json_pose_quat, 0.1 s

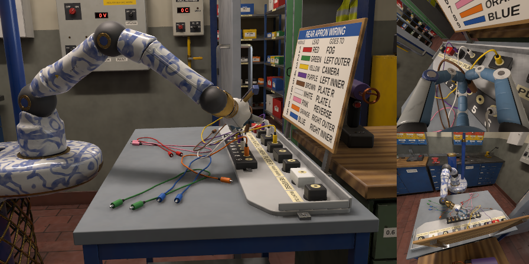R 726 8 967, 52 77 -38, 11 -50 -86, 3, tips 0 -3 132, 11 7 132, -10 6 131. Base. Camera 520 -1176 1203, 3 97 -22, 100 -4 -3
{"arm": {"position": [0.726, 0.008, 0.967], "rotation": [0.492, -0.826, 0.089, -0.262], "gripper": 0.003, "thumb": [0.000, -0.003, 0.132], "index": [0.011, 0.007, 0.132], "middle": [-0.010, 0.006, 0.131]}, "base": [0.000, 0.000, 0.000]}

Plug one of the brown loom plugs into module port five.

{"arm": {"position": [0.726, 0.015, 0.956], "rotation": [0.490, -0.826, 0.089, -0.264], "gripper": 0.000, "thumb": [0.000, -0.001, 0.130], "index": [0.008, 0.005, 0.130], "middle": [-0.009, 0.005, 0.130]}}
